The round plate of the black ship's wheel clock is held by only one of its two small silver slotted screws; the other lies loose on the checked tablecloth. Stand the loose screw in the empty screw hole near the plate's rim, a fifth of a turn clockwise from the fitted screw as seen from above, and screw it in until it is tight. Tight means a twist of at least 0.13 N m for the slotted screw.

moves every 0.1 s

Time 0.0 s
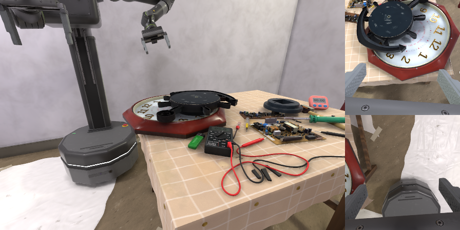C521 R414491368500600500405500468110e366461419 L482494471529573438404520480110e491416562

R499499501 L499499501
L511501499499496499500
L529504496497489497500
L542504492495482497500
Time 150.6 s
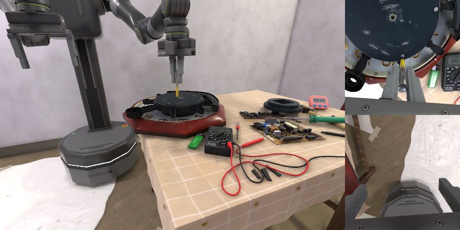C521 R413506369500600500405500468110e367476419 L503523383500600500588500453010e472474449

hold
R509507498499503494500
R521515495499507488500
R528523498503511484500
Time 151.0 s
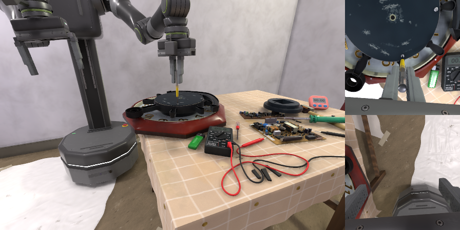C521 R420510367511599500404511475110e366477419 L503523383500600500588500453010e472474449

R533527503506515482500
R533526506508518481500
R531523507510519481500
R528520507511519482500
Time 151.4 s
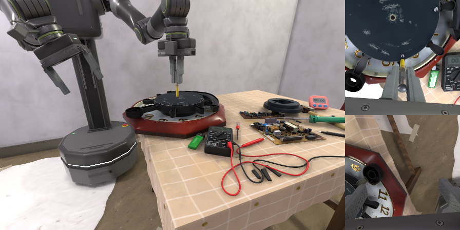C521 R434522370538592508408538504110e364480420 L503523383500600500588500453010e472474449

R526517507512519484500
R524514506513519485500
R521513505513520486500
R519512503514520487500
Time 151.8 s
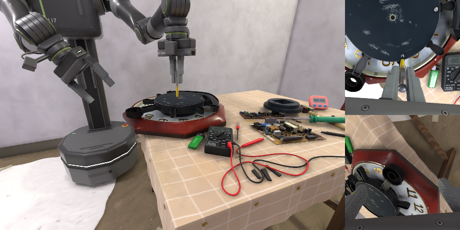C521 R445528373559580511423551539110e363483421 L503523383500600500588500453010e472474449

R518510503514520487500
R515509501515521488500
R513510501515521489500
R511510499515520490500
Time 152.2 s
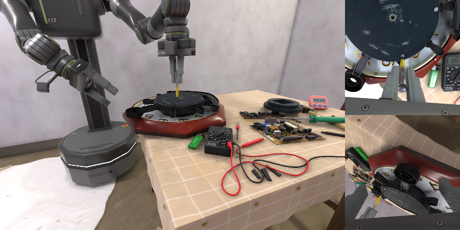C521 R452533374574567507449548571110e362485423 L503523383500600500588500453010e472474449

R510510498515520490500
R508510496516520491500
R506510496516520492500
R503511495515521493500
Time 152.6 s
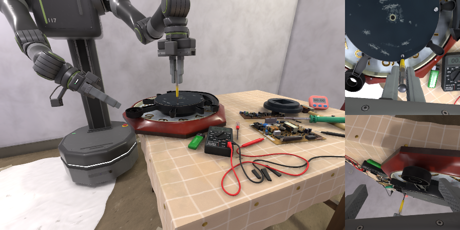C521 R455538371582557498480532593110e361485423 L503523383500600500588500453010e472474449

R501512495516521493500
R499513495516521493500
R497513494515520493500
R496512496512517495500
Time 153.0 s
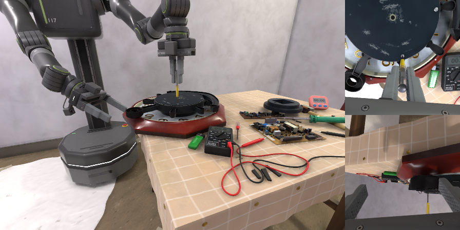C521 R455544369585551485512509599110e361486424 L503523383500600500588500453010e472474449

R497508497509513497500
R502505505506506497500
R505500511
R505498511501499499500
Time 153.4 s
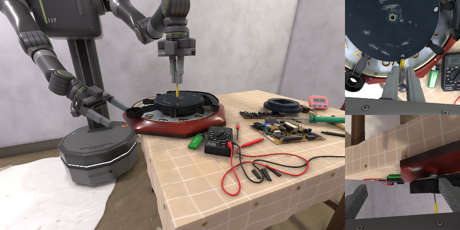C521 R457547371585550482520500598110e362486425 L504523383500600500588500453010e472474449

R502499507
hold
hold
hold
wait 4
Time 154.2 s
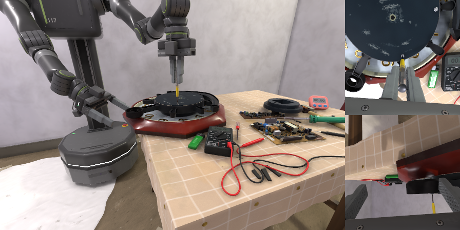C521 R457547371585550483519500598110e363486425 L504523383500600500588500453010e472474449

L499504502500506500500
L499504502500511500500
L499504501500508500500
hold
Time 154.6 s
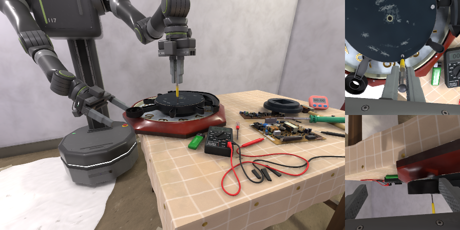C521 R457547372585550483519500598110e363486425 L504523383500600500583500445011e472474449

L499504502
hold
hold
hold
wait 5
